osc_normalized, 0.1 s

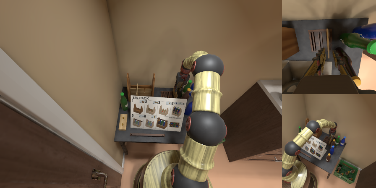R 675 -276 926, -1 1 -100, -20 -98 -1, 28. Base. Camera 54 173 1764, 59 -11 -80, -18 -98 0

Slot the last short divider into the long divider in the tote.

[-0.001, -0.001, -0.012, 0.000, 0.000, 0.000, 0.62, 0.000, 0.000, 0.000]
